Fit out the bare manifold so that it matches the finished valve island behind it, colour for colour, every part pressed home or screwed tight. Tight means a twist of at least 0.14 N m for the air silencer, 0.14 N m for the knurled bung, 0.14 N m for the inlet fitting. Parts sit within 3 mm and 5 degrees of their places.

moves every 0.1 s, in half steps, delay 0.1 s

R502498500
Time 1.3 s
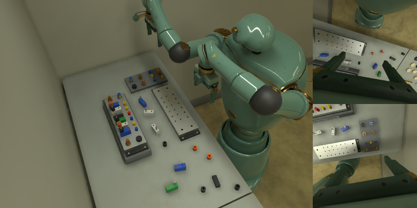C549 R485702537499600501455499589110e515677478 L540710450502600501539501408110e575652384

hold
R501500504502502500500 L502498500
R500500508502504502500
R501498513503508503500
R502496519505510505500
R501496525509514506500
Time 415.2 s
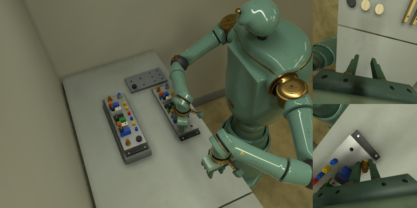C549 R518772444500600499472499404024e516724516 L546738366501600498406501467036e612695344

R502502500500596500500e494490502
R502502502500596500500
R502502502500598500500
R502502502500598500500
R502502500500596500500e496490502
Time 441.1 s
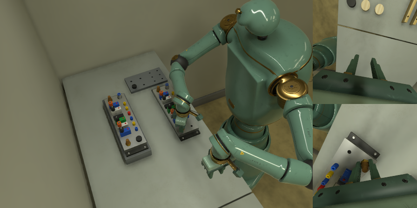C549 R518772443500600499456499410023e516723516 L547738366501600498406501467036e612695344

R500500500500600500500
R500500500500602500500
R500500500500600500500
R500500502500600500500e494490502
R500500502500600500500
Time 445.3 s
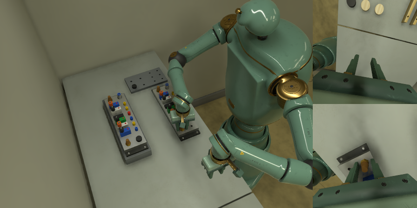C549 R517772443500600499406499465034e515721517 L546738366501600498406501467036e612695344

R502498500500392502500
R502500500500394500500
R500500500500394500500
R500500500500392500500e512518498
R500498502500394502500
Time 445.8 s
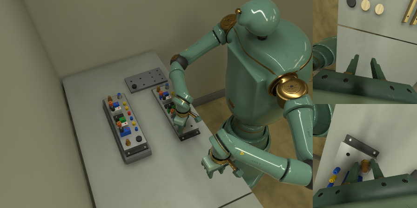C549 R518772444501600499477499403034e517726516 L546738366501600498406501467036e612695344

R502498502500394502500
R502500500500392500500
R500500500500394500500e514518495
R500500500500394500500
R502498500500394500500
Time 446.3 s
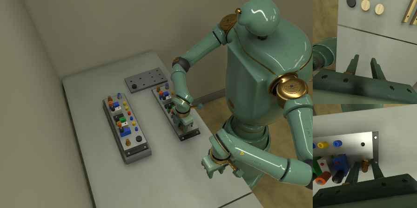C549 R518772444501600499567499426034e520730516 L546738366501600498406501467036e612695344

R502500500500400500500
R500500500500412500500e512516496
R500500502500432502500
R500500500500452502500
R500500500500474500500
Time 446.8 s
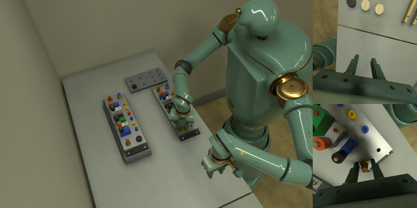C549 R518772445501600501600499493034e522733515 L546738366501600498406501467036e612695344

R500500500500490500500
hold
hold
R502500502500500500466
hold
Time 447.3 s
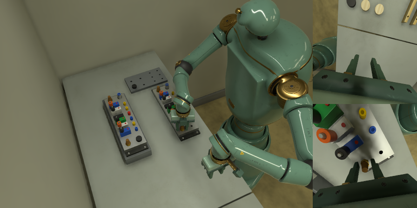C549 R518772445501600501600499502034e523733515 L546738366501600498406501467036e612695344

R502498502
hold
hold
hold
R502498502500516500500
R502498502500534500500
